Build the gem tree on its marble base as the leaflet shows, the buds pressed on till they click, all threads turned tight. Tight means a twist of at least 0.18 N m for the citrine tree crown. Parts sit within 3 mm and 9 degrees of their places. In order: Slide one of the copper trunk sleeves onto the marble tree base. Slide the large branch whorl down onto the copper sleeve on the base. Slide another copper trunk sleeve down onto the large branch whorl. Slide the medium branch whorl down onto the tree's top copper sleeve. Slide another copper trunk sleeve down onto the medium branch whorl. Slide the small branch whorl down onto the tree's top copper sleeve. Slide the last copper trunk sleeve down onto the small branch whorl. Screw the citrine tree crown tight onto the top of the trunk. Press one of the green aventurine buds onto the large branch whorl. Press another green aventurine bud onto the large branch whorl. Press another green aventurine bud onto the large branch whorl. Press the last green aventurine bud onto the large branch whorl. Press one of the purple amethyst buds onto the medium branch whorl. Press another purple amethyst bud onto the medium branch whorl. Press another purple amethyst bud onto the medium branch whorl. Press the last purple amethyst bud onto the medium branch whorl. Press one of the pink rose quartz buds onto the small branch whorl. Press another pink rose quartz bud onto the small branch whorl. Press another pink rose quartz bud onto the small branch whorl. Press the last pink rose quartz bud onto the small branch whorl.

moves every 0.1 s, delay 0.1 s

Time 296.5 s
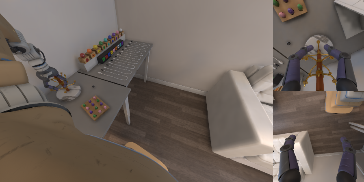C551 R621570245500600500415500553126t500426646i500574647e613486191 L375610348500600499418500443029t500523646i500478646e404498317 E532550

hold
L500505498
L500512498
L500518499
L500520499
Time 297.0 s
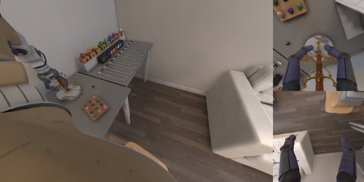C551 R621570245500600500415500553126t500426646i500574647e613486191 L375614348500600499418500443029t500523646i500478646e403502318 E532550

L500517498
L500511498
L501503499
hold
hold
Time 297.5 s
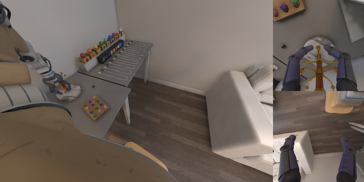C551 R621570245500600500415500553126t500426646i500574647e613486191 L375621348500600500418500443029t500523646i500478646e402506320 E532550

hold
L500499499t500495500i500504500
hold
Lt500495500i500504500
Lt500495500i500504500
Lt500495500i500504500
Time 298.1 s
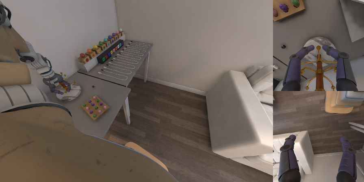C551 R621570245500600500415500553126t500426646i500574647e613486191 L375621348500600500418500443019t500517646i500482646e401506320 E532550

Lt500495500i500504500
Lt500495500i500504500
Lt500495500i500504500
Lt500498499i500502499
Lt500496498i500508497
